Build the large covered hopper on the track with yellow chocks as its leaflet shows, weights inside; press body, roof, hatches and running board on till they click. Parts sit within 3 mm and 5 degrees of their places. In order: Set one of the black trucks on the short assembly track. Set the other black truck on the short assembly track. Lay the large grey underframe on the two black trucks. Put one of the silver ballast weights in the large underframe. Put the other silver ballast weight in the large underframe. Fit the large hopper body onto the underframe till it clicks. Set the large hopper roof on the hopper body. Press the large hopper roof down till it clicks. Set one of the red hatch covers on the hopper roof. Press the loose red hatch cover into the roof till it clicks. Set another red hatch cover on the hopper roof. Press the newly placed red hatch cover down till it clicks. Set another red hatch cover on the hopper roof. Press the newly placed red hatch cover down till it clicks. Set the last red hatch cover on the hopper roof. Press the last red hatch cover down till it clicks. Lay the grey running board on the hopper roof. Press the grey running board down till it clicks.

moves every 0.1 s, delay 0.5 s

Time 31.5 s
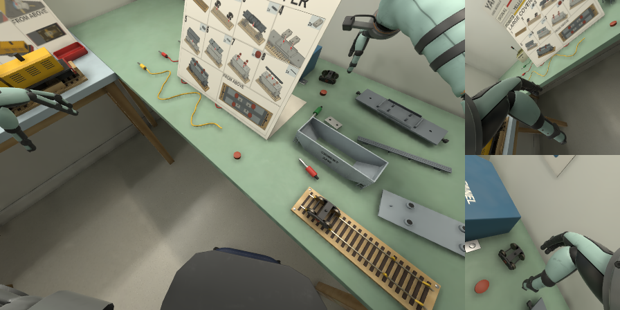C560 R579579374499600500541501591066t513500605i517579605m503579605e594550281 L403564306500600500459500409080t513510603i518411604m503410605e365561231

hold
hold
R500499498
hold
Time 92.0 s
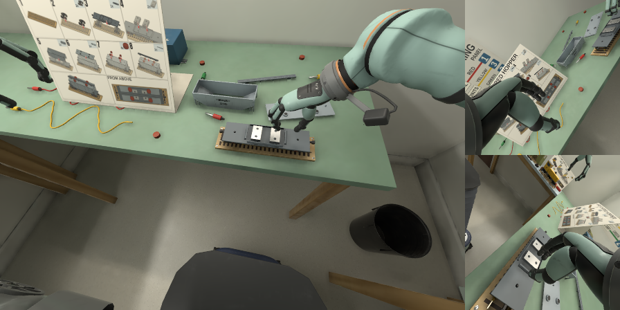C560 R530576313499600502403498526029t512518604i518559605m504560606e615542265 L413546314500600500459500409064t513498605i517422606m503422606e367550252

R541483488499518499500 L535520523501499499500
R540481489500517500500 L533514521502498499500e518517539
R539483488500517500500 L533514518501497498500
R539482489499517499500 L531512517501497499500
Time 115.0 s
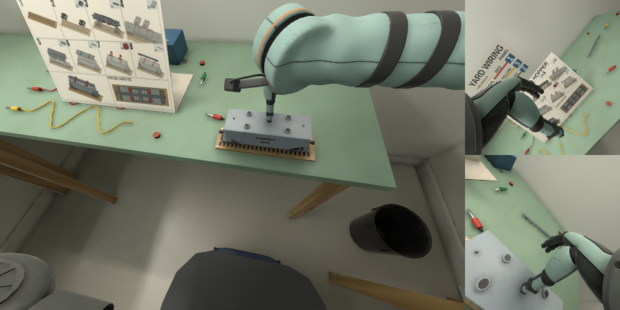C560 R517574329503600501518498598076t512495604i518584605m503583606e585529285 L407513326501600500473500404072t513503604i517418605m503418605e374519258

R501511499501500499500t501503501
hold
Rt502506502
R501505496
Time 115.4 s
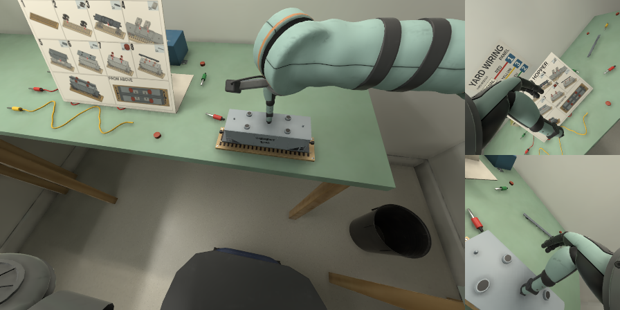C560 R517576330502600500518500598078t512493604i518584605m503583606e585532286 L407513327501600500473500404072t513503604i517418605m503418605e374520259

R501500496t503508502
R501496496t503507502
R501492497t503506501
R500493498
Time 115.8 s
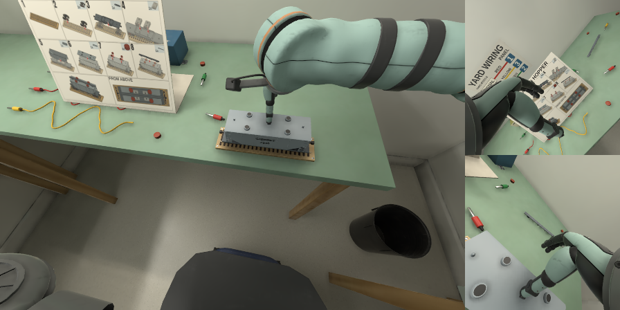C560 R517576330502600498518502598081t511490603i518584605m503583606e585532286 L407514327501600500473500404072t513503604i517418605m503418605e374520259

R500496498t500500499
Rt498496499
hold
R501497499t499501500i500497500m500498500
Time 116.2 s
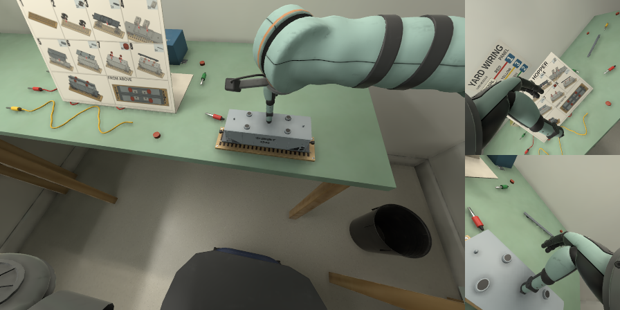C560 R517575329503600499518500598075t513496605i518584605m503583606e585531286 L407513326501600500473500404072t513503604i517418605m503418605e374520258

R501492499t499509500i500491500m500492500
R504485499t500512500i500488500m500489500
R513481500t500510500i500488500m500489500
R524479502500499500500t500510500i500488500m500488500
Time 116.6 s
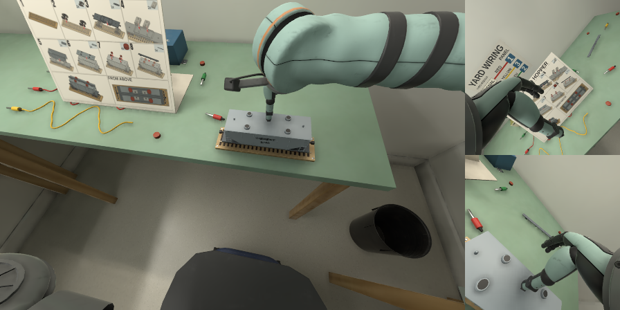C560 R517574329503600501518499598075t513496605i518584605m503583606e585530285 L407513326501600500473500404072t513503604i517418605m503418605e374520258

R536482503t500501500i500496500m500495500
R545487504500499501500t500505500i500497500
R550492505t500500499i500498500m500497500
R551495506501499500500t500503500i500495500m500495500
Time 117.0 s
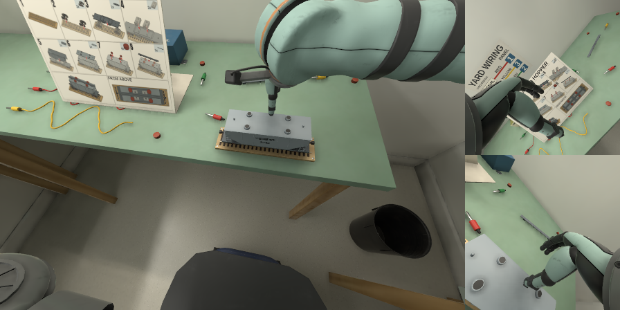C560 R520568329503600501518499598054t513507605i518572605m503573606e587527284 L407513326501600500473500404072t513503604i517418605m503418605e374520258

R551497506t500504500
R551498505500499500500t500505500e528514476
R551499505500498500500t500506499i500496499m500498499
R551499506500498500500t501512498i500492499m500495499
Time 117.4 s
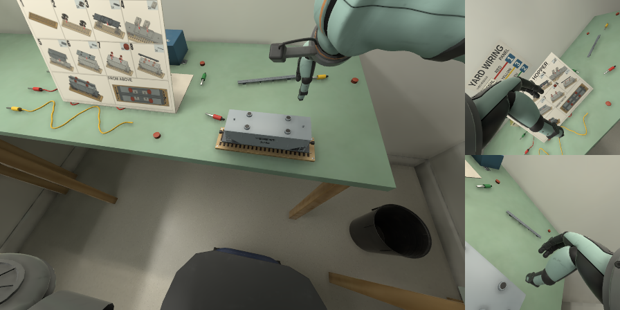C560 R535563331502600501516499599044t513511605i518567605m503568606e597526278 L407513326501600500473500404072t513503604i517418605m503418605e374520258

R551499506t500501500i500501500m500499500
R552500505500499500500
R551499505t499495501
R550499505500499500500m500501500
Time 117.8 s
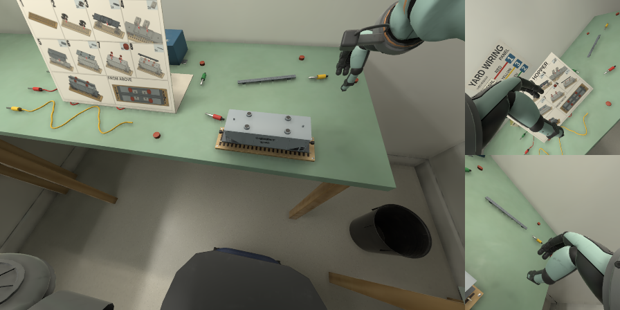C560 R557562334502600501514499599035t513515605i518562605m503563606e611531267 L407513326501600500473500404072t513503604i517418605m503418605e374520258

R551500505500498500500m500501500
R551500506
R550500506501499500500
R549502505501499500500
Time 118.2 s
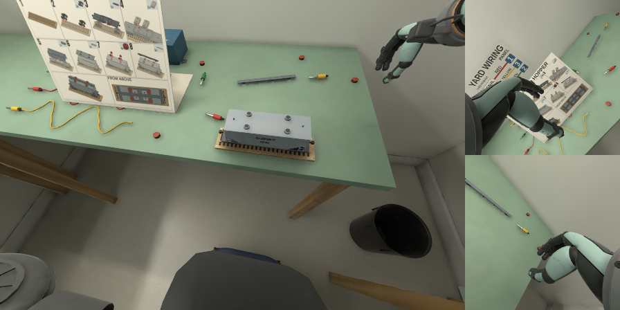C560 R583562338502600501512499599031t513518604i518562605m503561605e622534254 L407513326501600500473500404072t513503604i517418605m503418605e373520258

R545505504
R540508504500499500500
R531511503
R522513502
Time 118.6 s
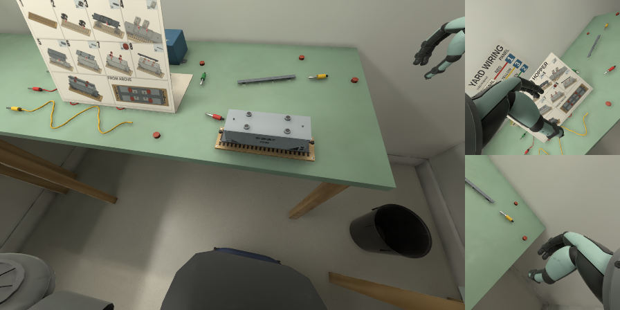C560 R602563341501600501510499600033t513517605i518562605m503562605e624535249 L407513326501600500473500404072t513503604i517418605m503418605e373520258

R513512500
R505510499501500500500
R501504499
R500500499
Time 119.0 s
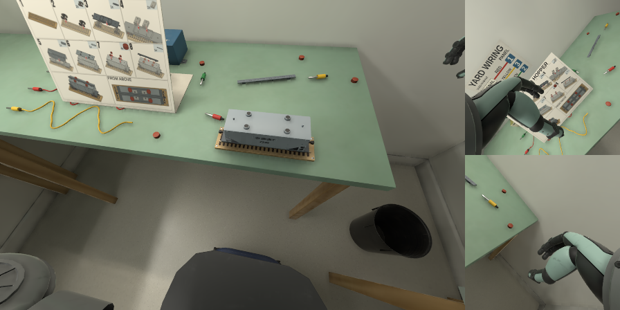C560 R623567343500600501508499600033t513517605i518562605m503562605e625539247 L407513326500600500473500404072t513503604i517418605m503418605e373520258

hold
hold
hold
hold
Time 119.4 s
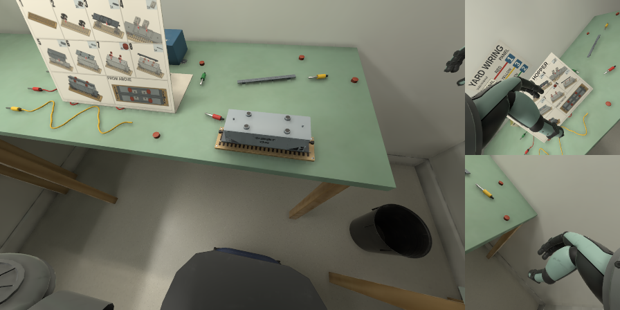C560 R626571344500600502508498600033t513517605i518562605m503562605e626540247 L407513326500600500473500404072t513503604i517418605m503418605e373519258

R499499499
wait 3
R500498499 B503502504
B513508517
B525516533
B536523547
B543528556
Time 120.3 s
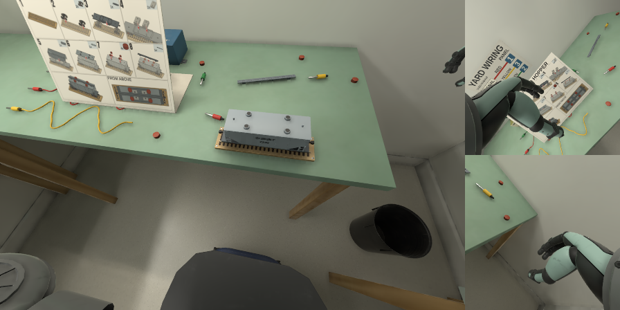C560 R626572344500600502508498600033t513517605i518562605m503562605e626541247 L407513326500600500473500404072t513503604i517418605m503418605e373519258

L497501501500500500500 B546530560
B544529558
B538525551
B529519538
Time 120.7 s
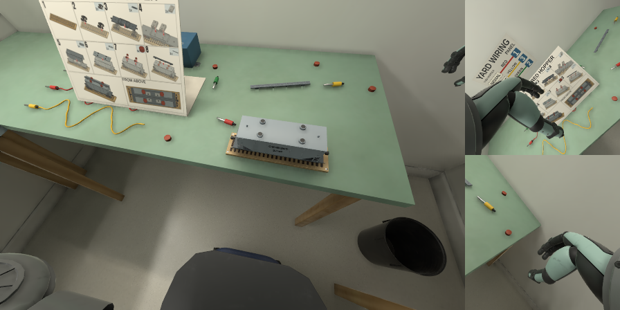C559 R626572345499600502508498600033t513517605i518562605m503562605e626541245 L407513327500600500473500404072t513503604i517418605m503418605e374520260

B517511522
hold
hold
hold
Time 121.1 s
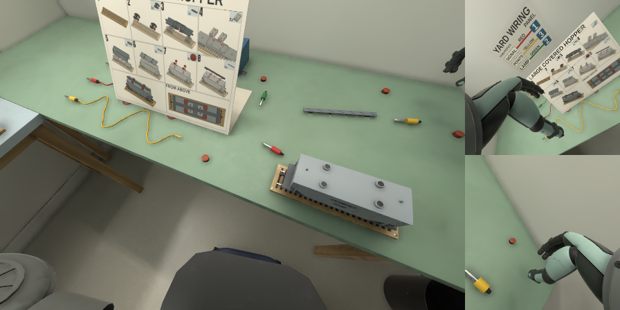C560 R626572343500600501508499600033t513517605i518562605m503562605e628540241 L407513326500600500473500404072t513503604i517418605m503418605e376519256

hold
hold
hold
hold
